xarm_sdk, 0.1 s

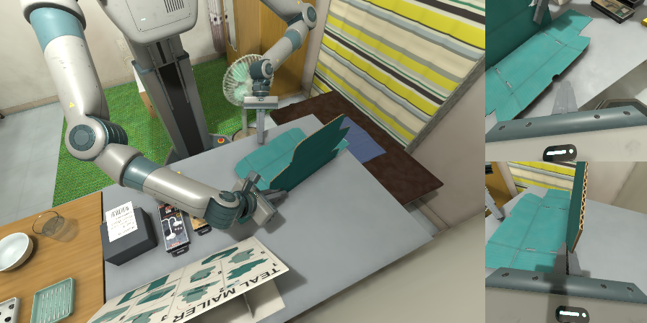R 695 26 41, -3 79 -62, 100 1 -3, 2. L 459 129 21, 50 -41 -77, -64 -77 0, 0. Base. Camera 916 -241 661, -51 31 -80, 58 81 -6
right.set_servo_cartesian([694.7, 25.6, 41.2, -177.1, -52.0, 88.4])
right.set_gripper_position(15)
left.set_servo_cartesian([459.0, 128.9, 20.6, 180.0, -40.1, -39.6])
left.set_gripper_position(0)
base.move(0.0, 0.0, 0.0)

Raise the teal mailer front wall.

right.set_servo_cartesian([694.7, 25.8, 40.0, -177.5, -52.1, 88.7])
right.set_gripper_position(1)
left.set_servo_cartesian([480.4, 112.2, 17.7, 179.9, -40.1, -39.6])
base.move(-0.1, 0.1, 0.0)
